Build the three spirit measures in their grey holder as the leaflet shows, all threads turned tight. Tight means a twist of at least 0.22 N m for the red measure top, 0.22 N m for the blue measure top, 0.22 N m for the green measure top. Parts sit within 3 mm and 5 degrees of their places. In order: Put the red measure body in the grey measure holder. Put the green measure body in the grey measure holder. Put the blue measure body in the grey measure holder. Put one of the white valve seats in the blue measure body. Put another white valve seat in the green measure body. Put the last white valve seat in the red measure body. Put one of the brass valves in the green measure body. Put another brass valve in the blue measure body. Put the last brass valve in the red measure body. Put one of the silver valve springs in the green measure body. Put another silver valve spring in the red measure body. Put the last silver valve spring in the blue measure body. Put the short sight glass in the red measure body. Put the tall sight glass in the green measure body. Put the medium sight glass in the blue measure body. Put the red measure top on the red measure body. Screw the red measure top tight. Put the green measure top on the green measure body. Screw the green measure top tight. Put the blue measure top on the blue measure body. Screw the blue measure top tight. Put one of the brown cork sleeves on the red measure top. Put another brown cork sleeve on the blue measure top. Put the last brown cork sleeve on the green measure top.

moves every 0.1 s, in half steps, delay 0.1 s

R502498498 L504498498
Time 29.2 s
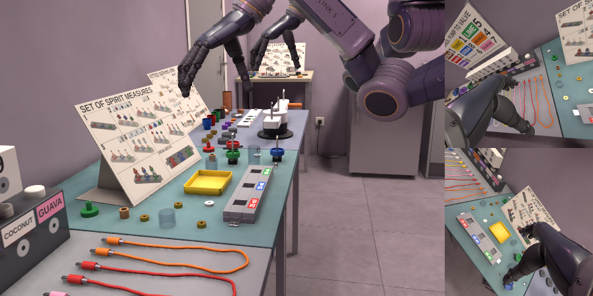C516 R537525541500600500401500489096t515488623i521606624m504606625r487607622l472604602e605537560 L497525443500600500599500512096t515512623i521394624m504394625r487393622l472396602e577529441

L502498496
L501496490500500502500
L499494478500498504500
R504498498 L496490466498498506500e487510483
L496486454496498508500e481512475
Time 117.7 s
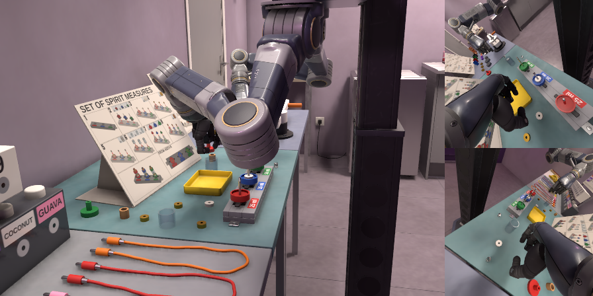C516 R521583607507600499493500400020t516522606i517570607m506544574r490541565l478539559e590542635 L488574500506600498458501409017t517476607i517431608m506457574r490460566l478461560e510541416

R531570474500470496500t501500501i500503501m500500501r500500501l500500501e494502502 L434496459500466506500
R520556467500474498500e483490513 L442496463500466504500
R510544463500476498500e477498511 L448496467500466504500
R502534470500482500500e474508503 L452496468500466504500
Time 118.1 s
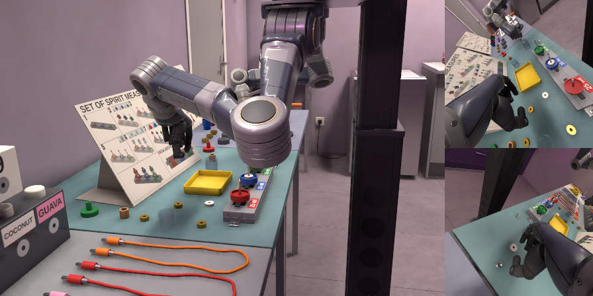C516 R528599600510599502519500402019t517523607i517571608m506544574r490540566l479539559e588543636 L472573490503600499486500401017t517476607i517431608m506457574r490460566l478461560e517539413

R499526482500488500500 L457498472500466504500
R500516492 L461502474500468504500
R502508496 L463506476500468504500e514500495
R502504500 L473512481498472502500e514502497
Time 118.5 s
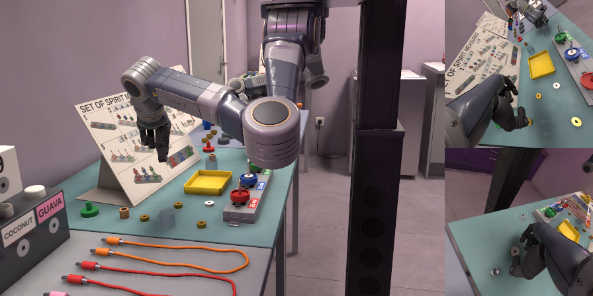C516 R528604597510599503527500404019t517523607i517571608m506544574r490540566l479539559e585544636 L462573484501600500508500400017t517476607i517431608m506457574r490460566l478461560e520540412

R502502500 L485518489498478502500e514508501
L494512496e510508501
hold
L502500500500500500500
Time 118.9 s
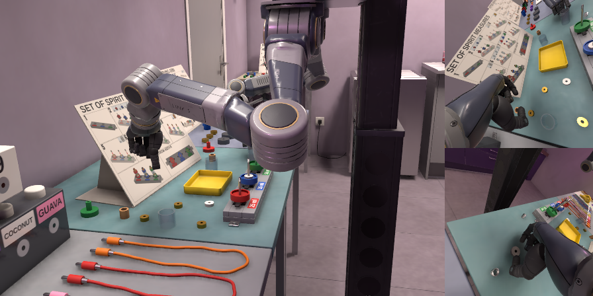C516 R528605597510599502526500404019t517523607i517571608m506544574r490540566l479539559e585544635 L458576482500600500524500403017t517476607i517431608m506457574r490460566l478461560e522541412

L502500500
hold
hold
R502500502
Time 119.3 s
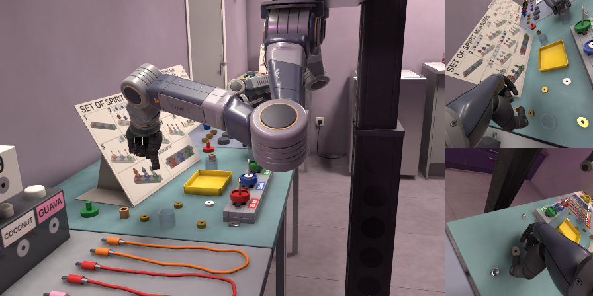C516 R528605597510599502526500404019t517523607i517571608m506544574r490540566l479539559e585544635 L458576482500600500524500403017t517476607i517431608m506457574r490460566l478461560e522541412

hold
hold
hold
R502502500
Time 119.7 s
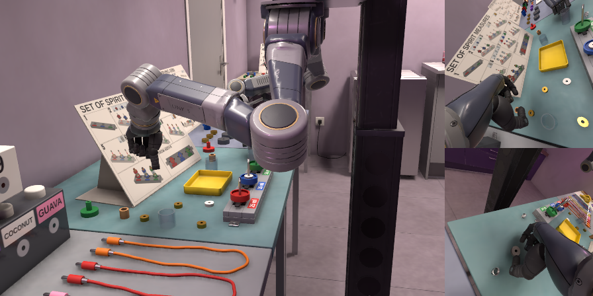C516 R528605597510599502526500404019t517523607i517571608m506544574r490540566l479539559e585544635 L458576482500600500524500403017t517476607i517431608m506457574r490460566l478461560e522541412

R500504502
R500508500502500500500
R502508500
R502508500
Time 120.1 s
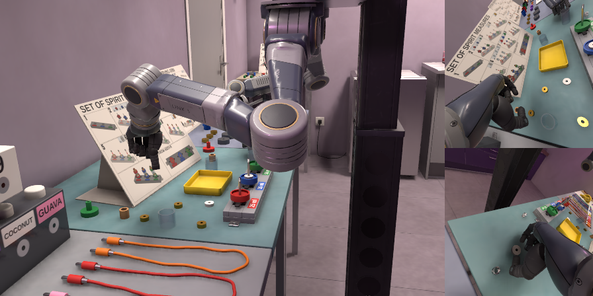C516 R528607597510599503526500404019t517523607i517571608m506544574r490540566l479539559e585545635 L458576482500600500524500403017t517476607i517431608m506457574r490460566l478461560e522541412

R502508500
R502510500
R502510500
R502508500
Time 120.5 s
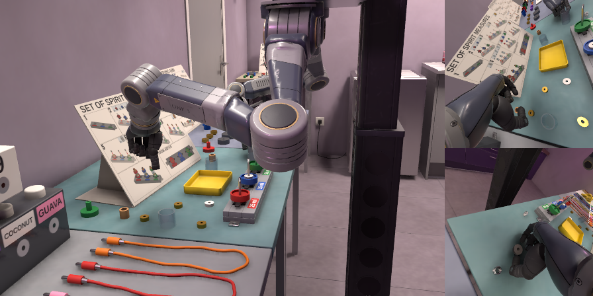C516 R528608597510599503526500404019t517523607i517571608m506544574r490540566l479539559e585545635 L458576482500600500524500403017t517476607i517431608m506457574r490460566l478461560e522541412

hold
R500502498
R500504498
R502504500
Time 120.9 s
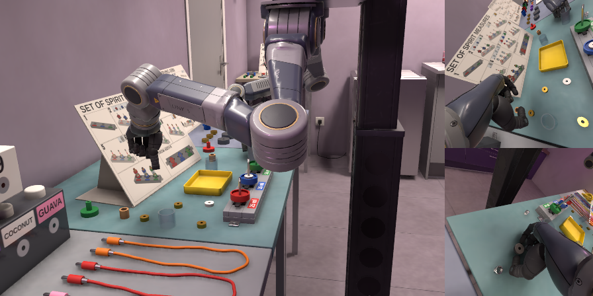C516 R528610597510599503526500404019t517523607i517571608m506544574r490540566l479539559e585546635 L458576482500600500524500403017t517476607i517431608m506457574r490460566l478461560e522541412

hold
R502502500
R502504500
R502504500
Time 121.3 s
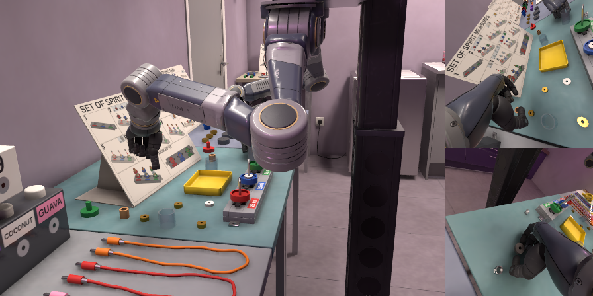C516 R528610597510599503526501404019t517523607i517571607m506544574r490540566l479539559e584546635 L458576482500600500524500403017t517476607i517431608m506457574r490460566l478461560e522541412

R502500500i499500500
Rt499500500
hold
hold
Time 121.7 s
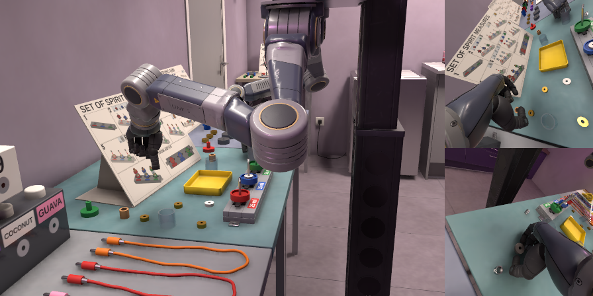C516 R528610597510599503526501404019t517523606i517571607m506544574r490540566l479539559e585546635 L458576482500600500524500403017t517476607i517431608m506457574r490460566l478461560e522541412

hold
hold
hold
R502498500t501504500i500496501
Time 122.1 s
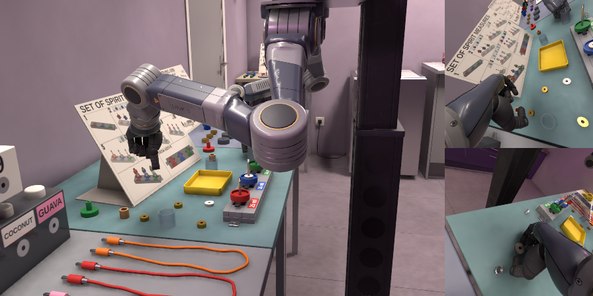C516 R528610597510599503526501404019t516523606i517571607m506544574r490540566l479539559e585546635 L458576482500600500524500403017t517476607i517431608m506457574r490460566l478461560e522541412

Rt501505500
Ri501495500
Ri501495500
Ri501494500
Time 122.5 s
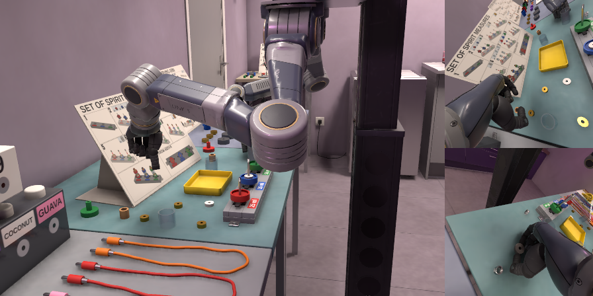C516 R528610597510599503526500404013t517527606i517567608m506544574r490540566l479539559e585546635 L458576482500600500524500403017t517476607i517431608m506457574r490460566l478461560e522541412

Rt500501500i500495500
Ri500499500
Rt500501499i500498498
Rt501503498i501496497m500500497r500500498l500500498
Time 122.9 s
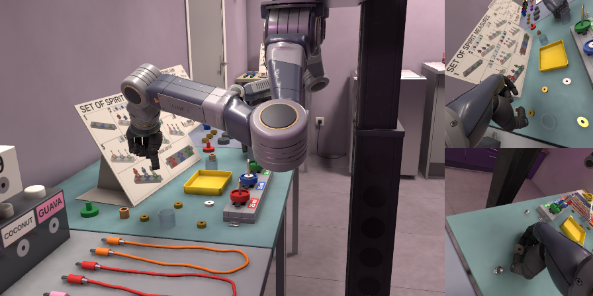C516 R528610597510599503526500404010t517528607i518563608m506544574r490540566l479539559e585546635 L458576482500600500524500403017t517476607i517431608m506457574r490460566l478461560e522541412

Rt500505498i501494497r500500497l501500497
Rm500500497
R502496500t500505498i501493498m500500497r500500497l501501497
R502492500m500500497r500500497
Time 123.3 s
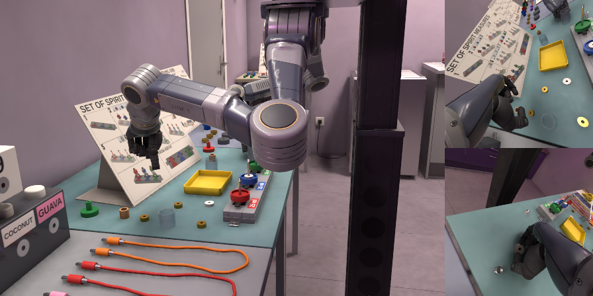C516 R528610597510599503526500404009t517529606i518563607m506544571r490540563l479540557e585546635 L458576482500600500524500403017t517476607i517431608m506457574r490460566l478461560e522541412

R502486500m500500497l500500498
R502482500m500500497r500501497l500500498
R502482500
R502484500m500500497r500501497l500501498
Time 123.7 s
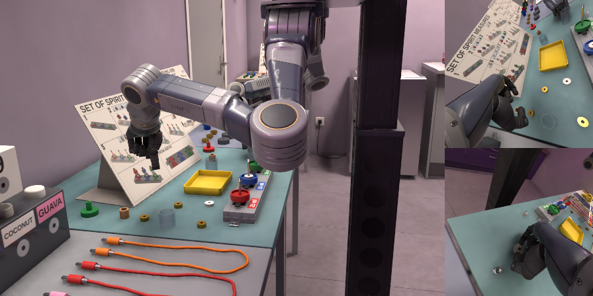C516 R528607597510599503526501404008t517530606i518563608m506544568r490540560l479540554e585545635 L458576482500600500524500403017t517476607i517431608m506457574r490460566l478461560e522541412

R502490500
Rm500500497r500501498l500501498
hold
hold
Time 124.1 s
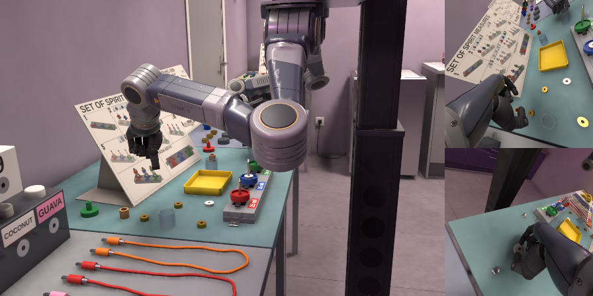C516 R528605597510599503526501404008t517530606i518563608m506544565r490541557l478541552e585544635 L458576482500600500524500403017t517476607i517431608m506457574r490460566l478461560e522541412

R500480498498492500500m500501499r500501499
R500462494498484500500
R501452488500480500500
R501448478500478500500
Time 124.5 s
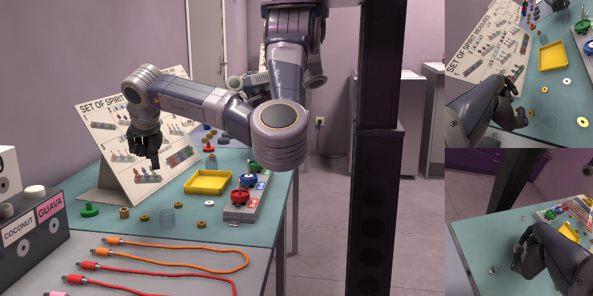C516 R527601597510599503532500405009t518530606i518563608m506544563r490543556l478541551e583543637 L458576482500600500524500403017t517476607i517431608m506457574r490460566l478461560e522541412

R498450468500480500500
R498456456500482500500
R497462440500484500500
R494466426500488500500e436506501
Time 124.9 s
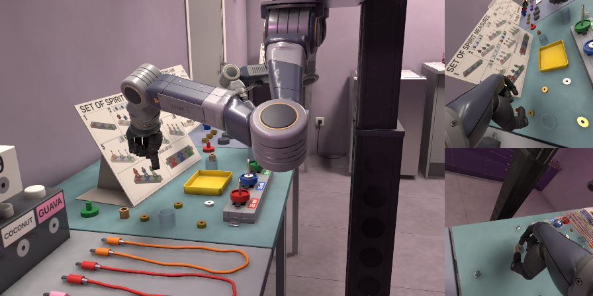C516 R527590590509599505547500411009t518530606i518563608m506545563r490543556l478541551e575541640 L458576482500600500524500403017t517476607i517431608m506457574r490460566l478461560e522541412

R494468414500494500500e430510496
R491468408
R491468406498502500500
R491470406498504500500
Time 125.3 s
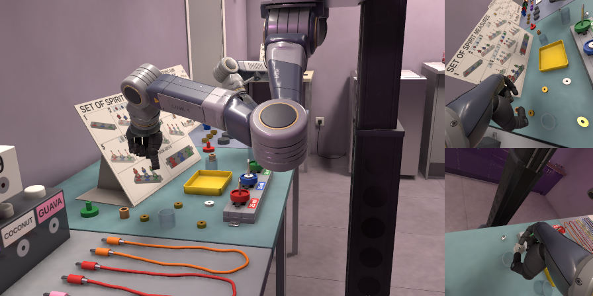C516 R525583572509599506552500414009t518530606i518563608m506545563r490543556l478541551e560544639 L458576482500600500524500403017t517476607i517431608m506457574r490460566l478461560e522541412

R493472408
R495474410e414508464
R496480420e422502464
R497490436
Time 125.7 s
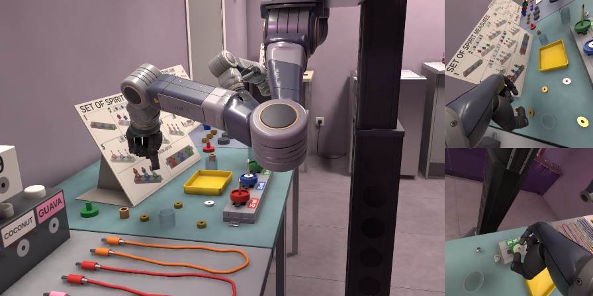C516 R523577551509599505550500414009t518530606i518563608m506545563r490543556l478541551e540547631 L458576482500600500524500403017t517476607i517431608m506457574r490460566l478461560e522541412

R500502456
R503512474498498502500
R501514488
R502512498
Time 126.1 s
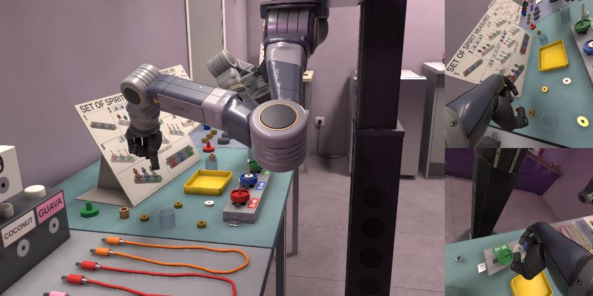C516 R522577540509599505551500414009t518530606i518563608m506545563r490543556l478541551e531549625 L458576481500600500524500403017t517476607i517431608m506457574r490460566l478461560e522541412

R502508502
R502504502
R502502500
hold
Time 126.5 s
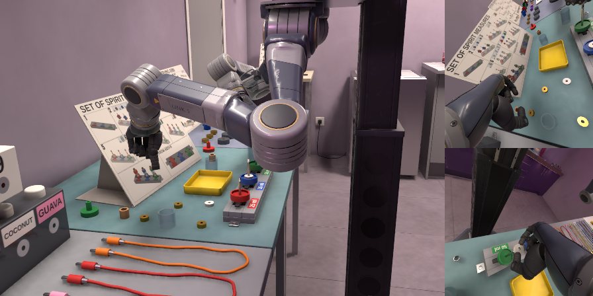C516 R522579540509599505551500414009t518530606i518563608m506545563r490543556l478541551e532549625 L458576481500600500524500403017t517476607i517431608m506457574r490460566l478461560e522541412

R502500502
hold
hold
hold
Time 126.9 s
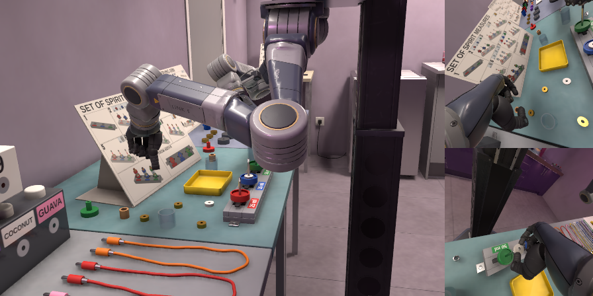C516 R522579540509600505551500414009t518530606i518563608m506545563r490543556l478541551e532549625 L458576481500600500524500403017t517476607i517431608m506457574r490460566l478461560e522541412

hold
hold
R504502502
R504504504
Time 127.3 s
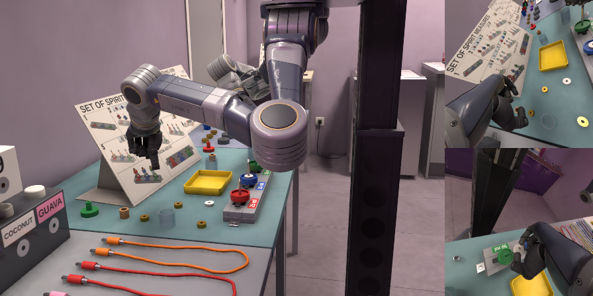C516 R522579540509600505551500414009t518530606i518563608m506545563r490543556l478541551e532549625 L458576481500600500524500403017t517476607i517431608m506457574r490460566l478461560e522541412

R504504504
R502504502
R502504502
R502504502
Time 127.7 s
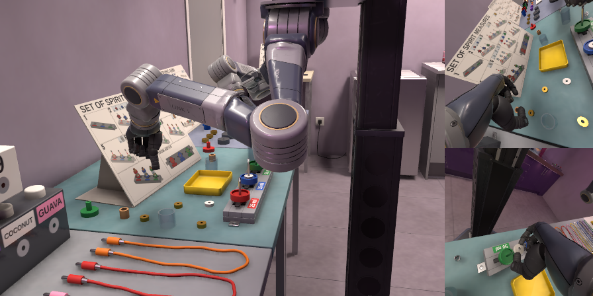C516 R522580540509600505551500414009t518530606i518563608m506545563r490543556l478541551e533550625 L458576481500600500524500403017t517476607i517431608m506457574r490460566l478461560e522541412

R502504500
R502506500
R502508500
R502510502
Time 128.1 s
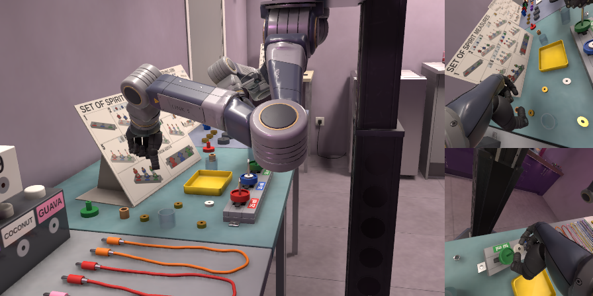C516 R522581540509600505551500414009t518530606i518563608m506545563r490543556l478541551e533550625 L458576481500600500524500403017t517476607i517431608m506457574r490460566l478461560e522541412

R502510502
R504510500
R502510500
R502510502
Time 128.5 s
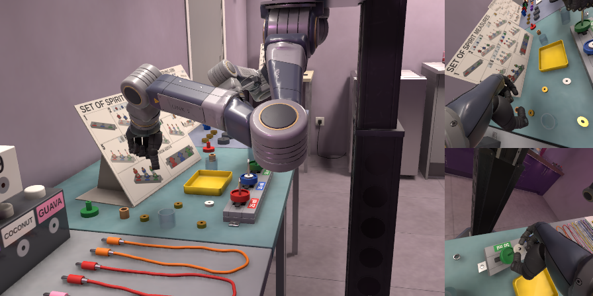C516 R522584540509599505551500414009t518530606i518563608m506545563r490543556l478541551e534551625 L458576481500600500524500403017t517476607i517431608m506457574r490460566l478461560e522541412

R502510502
R502510500
R502510500
R502510502
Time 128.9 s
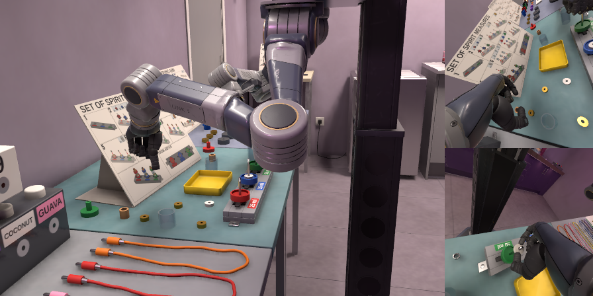C516 R522586540509600505551500414009t518530606i518563608m506545563r490543556l478541551e535551625 L458576481500600500524500403017t517476607i517431608m506457574r490460566l478461560e522541412

R502512502
R502512500
R502510500
R502510502
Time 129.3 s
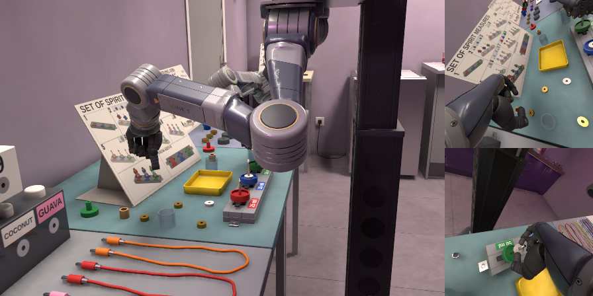C516 R522589540509600505551500414009t518530606i518563608m506545563r490543556l478541551e537552625 L458576481500600500524500403017t517476607i517431608m506457574r490460566l478461560e522541412

R502510502
R504510500
R504510500
R502510502
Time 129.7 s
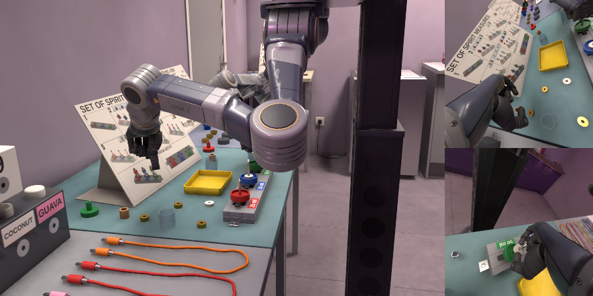C516 R522591540509600505551500414009t518530606i518563608m506545563r490543556l478541551e537553624 L458576481500600500524500403017t517476607i517431608m506457574r490460566l478461560e522541412

R502510502
R502512500
R502512500
R502510500
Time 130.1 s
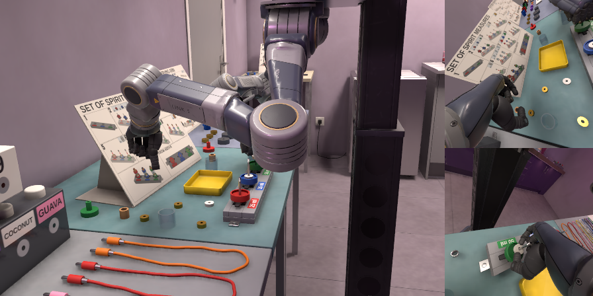C516 R522594540509599505551500414009t518530606i518563608m506545563r490543556l478541551e538554624 L458576481500600500524500403017t517476607i517431608m506457574r490460566l478461560e522541412

R502510502
R502508502
R502506500
R502504500
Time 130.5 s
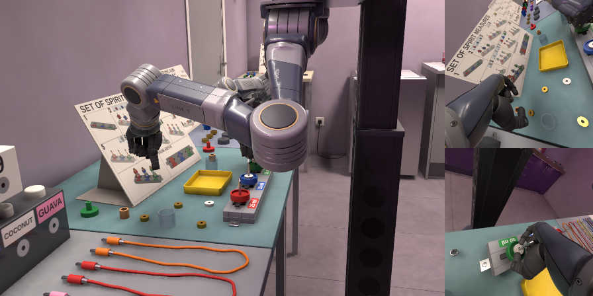C516 R522596540509600505551500414009t518530606i518563608m506545563r490543556l478541551e539554624 L458576481500600500524500403017t517476607i517431608m506457574r490460566l478461560e522541412

R502502502
R502502502t500503498i501496498
Rt500501500i500499500
Rt500498500i500501500
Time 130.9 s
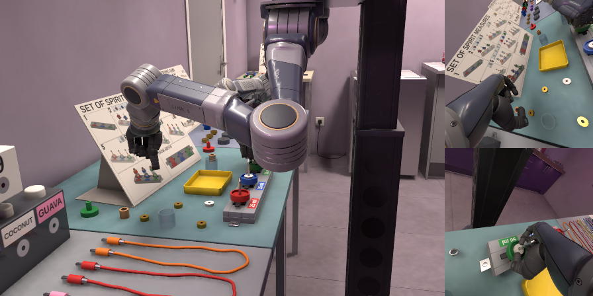C516 R522597540509600505551500414009t518530606i518563608m506545563r490543556l478541551e539554624 L458576481500600500524500403017t517476607i517431608m506457574r490460566l478461560e522541412

Rt500496501i500503500
Rt500496500i500504500
Rt499495500i499506499m500499502r500499502l500500501
Rt499498499i499504499m500499506
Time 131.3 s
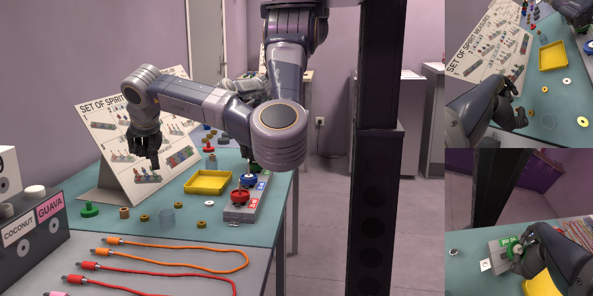C516 R522597540509600505551500414013t517527607i518566608m506545563r490543556l478541551e539554624 L458576481500600500524500403017t517476607i517431608m506457574r490460566l478461560e522541412

Rm500499508r500498506l501498505
Rm500499507r500499504l500499503
Rm500500506l501498505
Rr500500502l500499504
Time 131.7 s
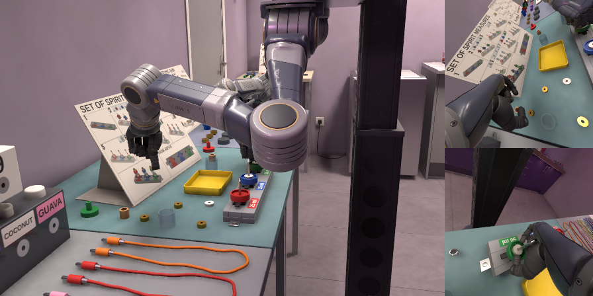C516 R522597540509600505551500414017t517524606i517570607m506543570r490541561l478540555e539554624 L458576481500600500524500403017t517476607i517431608m506457574r490460566l478461560e522541412

Rr500500502l501499504
Rr500500502l500500502
R502490500r500500502
R502472500r500500502e486488505
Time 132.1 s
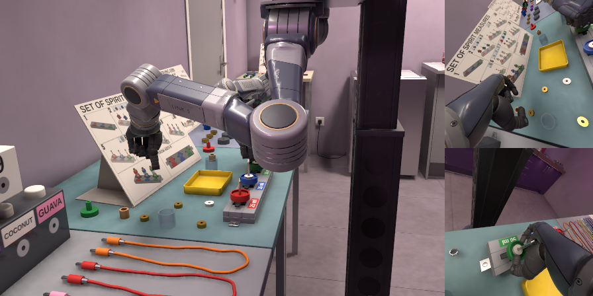C516 R522596540509600505551500414017t516524606i517570607m506543574r490541564l478539559e539554624 L458576481500600500524500403017t517476607i517431608m506457574r490460566l478461560e522541412

R502452502
R502438500
R502438500t500498500i500501500r500500501
R500450498
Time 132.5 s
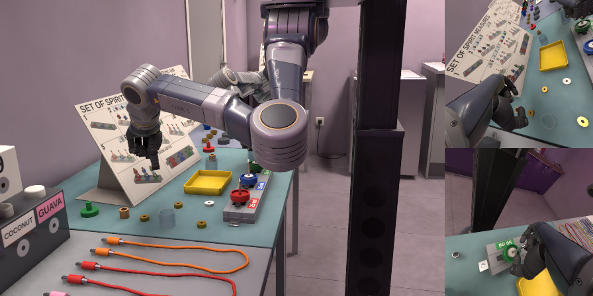C516 R522587540509600505551500414017t516524606i517570607m506543574r490541565l478539559e536551625 L458576481500600500524500403017t517476607i517431608m506457574r490460566l478461560e522541412

R494466492
R479484481
R462500468
R448512453
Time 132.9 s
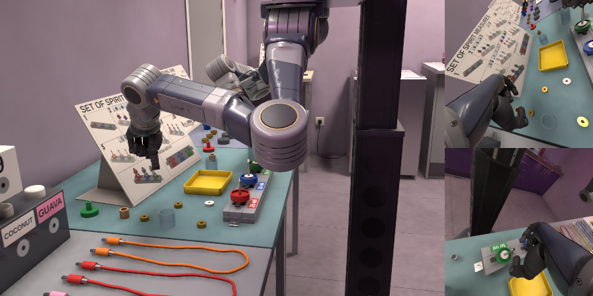C516 R519579538509600505551500414019t517523606i517571607m506543574r490541566l478539559e529549623 L458576482500600500524500403017t517476607i517431608m506457574r490460566l478461560e522541412

R439520443
R433524435500500500500e437486441
R432532429e439484435
R440540425500502502500e450492430
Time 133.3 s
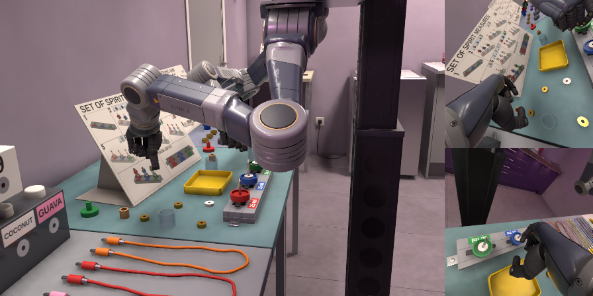C516 R504584524510599505551500414019t517522606i517571607m506543574r490541566l478539559e513546608 L458576481500600500524500403017t517476607i517431608m506457574r490460566l478461560e522541412

R450546424e460496426
R456548422e468496424
R460548428e476498423
R469548438e482498431
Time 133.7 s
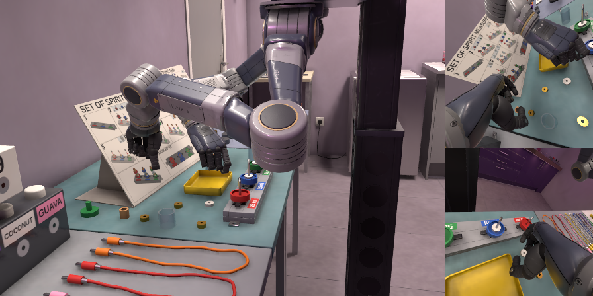C516 R493593508510599506551500414019t517522606i517571607m506543574r490541566l478539559e506546595 L458576481500600500524500403017t517476607i517431608m506457574r490460566l478461560e522541412

R478542453
R489536475
R497528490
R500518498
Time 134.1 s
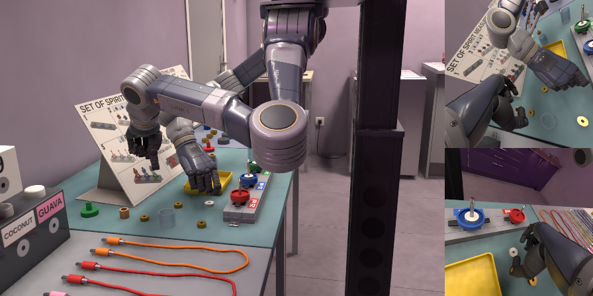C516 R488602498510599506551500414019t517523606i517571607m506543574r490541566l478539559e504546582 L458576481500600500524500403017t517476607i517431608m506457574r490460566l478461560e522541412

R502508502
hold
R502500502
hold
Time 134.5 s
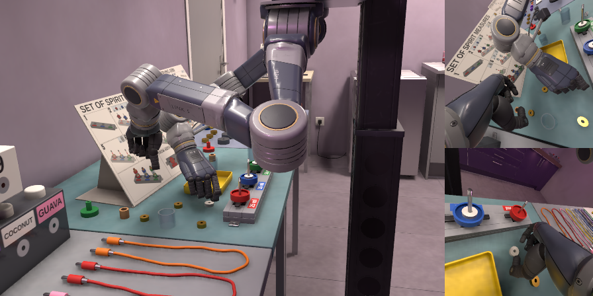C516 R488605497509599505551500414019t517522606i517571607m506543574r490541566l478539559e504547581 L458576481500600500524500403017t517476607i517431608m506457574r490460566l478461560e522541412

hold
hold
hold
hold
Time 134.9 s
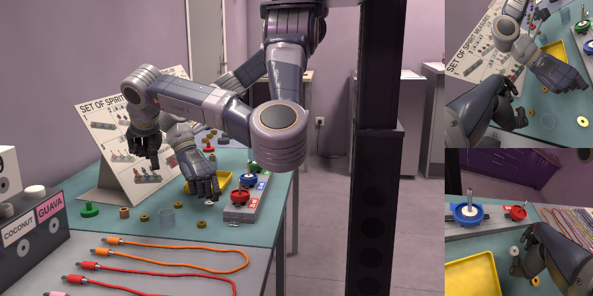C516 R488605497509599505551500414019t517522606i517571607m506543574r490541566l478539559e504547581 L458576481500600500524500403017t517476607i517431608m506457574r490460566l478461560e522541412

R502498504
hold
hold
hold
